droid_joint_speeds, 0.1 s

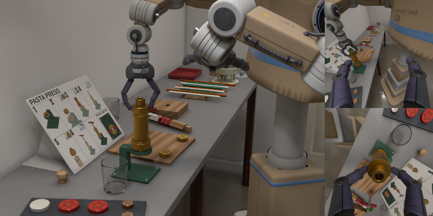R joints 99 13 -112 74 -73 14 154, 454 -178 1152, 0 0 -100, 100 -4 0, 55, tips 0 -35 146, 0 36 146. L joints 71 52 -49 97 -82 52 123, 321 173 1359, -33 -87 -38, -93 37 -6, 126, tips 0 75 146, 0 -74 147. Torso joints 757. Base. Camera 662 1151 1583, -20 -93 -31, -98 21 0

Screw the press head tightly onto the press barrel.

[0.13, -0.05, -0.26, 0.07, 0.21, 0.17, -1.68, 0.51, 0.000, -0.023, 0.001, 0.000, 0.018, 0.000, 0.00, 0.00, 0.00, 0.00, 0.00, 0.00, 0.00, 0.00, 0.000, 0.000, 0.000, 0.000, 0.000, 0.000, 0.000, 0.000, 0.000, 0.00]
